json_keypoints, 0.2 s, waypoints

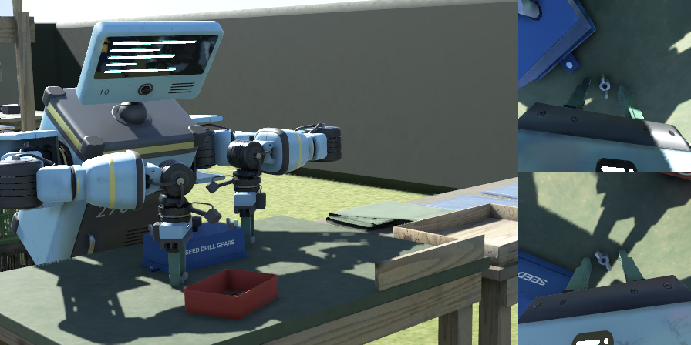R 500 -140 14, -1 1 -100, 68 -74 -1, 50. L 359 176 17, 1 0 -100, -66 75 0, 50. Base. Camera 1896 -1137 490, -74 65 -15, 66 75 -2
{"right": {"points": [501.7, -140.9, 134.4, 476.3, -114.4, 14.9, 523.9, -166.3, 14.0]}, "left": {"points": [358.3, 175.6, 137.4, 335.8, 202.7, 17.4, 382.2, 149.6, 17.4]}, "base": [0.0, 0.0, 0.000]}

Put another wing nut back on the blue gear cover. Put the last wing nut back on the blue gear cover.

{"right": {"points": [501.7, -140.9, 134.4, 489.8, -129.1, 14.6, 510.4, -151.5, 14.2]}, "left": {"points": [358.2, 175.6, 137.6, 348.9, 187.6, 17.6, 368.9, 164.6, 17.6]}}
